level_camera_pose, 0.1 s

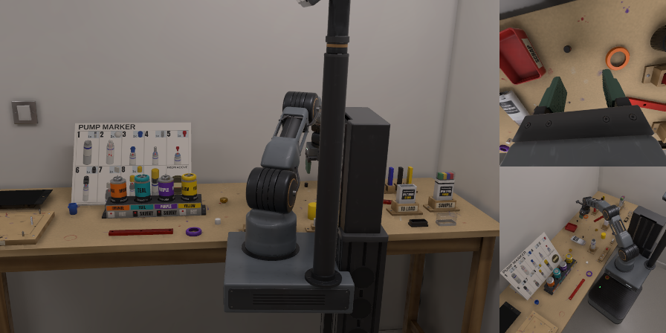R 264 557 1833, -4 97 23, 99 1 12, 61. Base. Camera 647, 0 29 96, 100 -1 0
R566639708496597523599501512061 B500500500

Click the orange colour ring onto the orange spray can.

R577642714497597525599500512061
